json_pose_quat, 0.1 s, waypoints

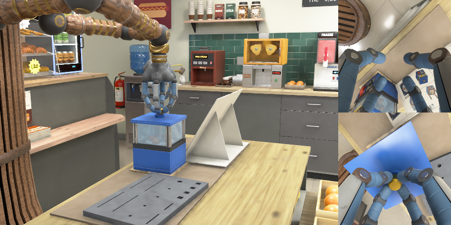R 645 -50 247, 0 0 -100, -4 -100 0, 20, tips 0 -19 178, 20 0 178, 0 21 178, -20 0 178. L 584 254 259, 0 0 -100, 28 96 0, 56, tips 0 38 179, 38 0 179, 0 -38 179, -38 0 179. Base. Camera 890 -1460 493, -14 97 -18, 99 14 -1
{"right": {"position": [0.645, -0.050, 0.247], "rotation": [0.001, 1.000, -0.020, -0.002], "gripper": 0.020, "thumb": [0.000, -0.019, 0.178], "index": [0.020, 0.000, 0.178], "middle": [0.000, 0.021, 0.178], "ring": [-0.020, 0.000, 0.178]}, "left": {"position": [0.584, 0.254, 0.259], "rotation": [0.001, -0.140, -0.990, 0.002], "gripper": 0.056, "thumb": [0.000, 0.038, 0.179], "index": [0.038, 0.000, 0.179], "middle": [0.000, -0.038, 0.179], "ring": [-0.038, 0.000, 0.179]}, "base": [0.000, 0.000, 0.000]}

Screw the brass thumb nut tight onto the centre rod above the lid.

{"right": {"position": [0.645, -0.050, 0.245], "rotation": [0.001, 1.000, -0.022, -0.002], "gripper": 0.005, "thumb": [0.000, -0.015, 0.176], "index": [0.014, -0.001, 0.175], "middle": [0.000, 0.014, 0.175], "ring": [-0.014, 0.000, 0.175]}, "left": {"rotation": [0.001, -0.136, -0.991, 0.003], "index": [0.039, 0.000, 0.179]}}
